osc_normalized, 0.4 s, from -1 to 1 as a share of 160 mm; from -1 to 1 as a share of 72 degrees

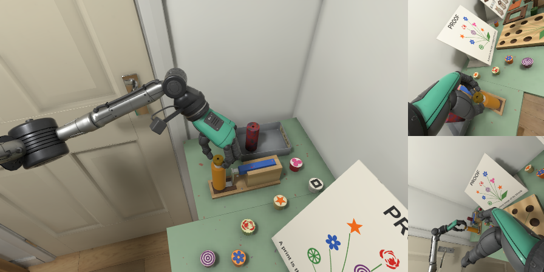R 440 -45 242, -13 99 10, 95 15 -26, 96, tips 15 -12 123, 21 106 124, 4 106 125, -13 107 122, -28 104 102. L 543 367 151, -1 2 -100, -77 64 2, 28, tips 15 -25 124, 24 -69 125, 6 -68 126, -10 -43 55, -22 -42 50. Base. Camera 473 -11 691, 7 65 -76, 98 -19 -7

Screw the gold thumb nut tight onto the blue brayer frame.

[0.000, 0.000, 0.000, 0.000, 0.000, 0.000, -1.00, 0.000, 0.000, 0.000, 0.000, 0.000, 0.000, 0.000, 0.000, 0.000, 0.000, 0.000, 0.000, 0.000, 0.000, 0.000, 0.000, -0.010, -0.004, 0.001, -0.009, 0.662, 0.31, 0.001, 0.009, 0.000, 0.000, 0.000, 0.000, -0.001, -0.008, 0.000, 0.001, 0.018, 0.051, 0.004, 0.014, 0.042, 0.000, 0.000, 0.000]
